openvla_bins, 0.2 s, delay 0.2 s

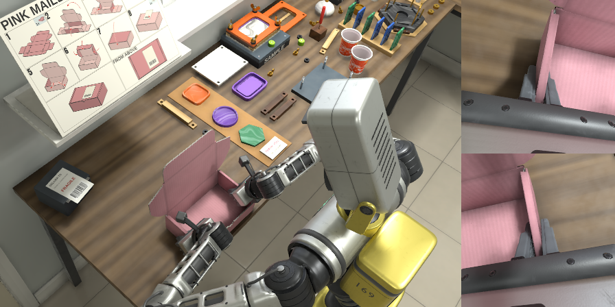R 11 112 1503, -46 12 88, 67 -60 44, 12. L -137 242 1403, -50 15 85, 67 -56 50, 9. Base. Camera 1303, 8 -59 -80

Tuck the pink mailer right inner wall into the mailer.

127 132 134 127 128 128 17 128 128 128 128 128 128 11 128 128 128
